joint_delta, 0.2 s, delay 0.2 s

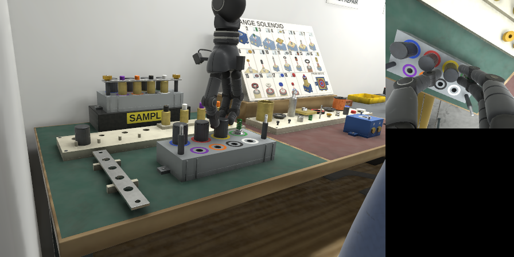R joints 130 19 -127 125 -52 19 -103, 593 -34 101, 0 0 -100, 41 -91 0, 35, tips 0 -30 177, 15 28 178, -15 28 178. Torso joints 605. Base. Camera 55 386 268, 81 -51 -28, -52 -85 4

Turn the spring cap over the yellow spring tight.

R498502503499497501524490t500505500i500493500m500498500 B500500500
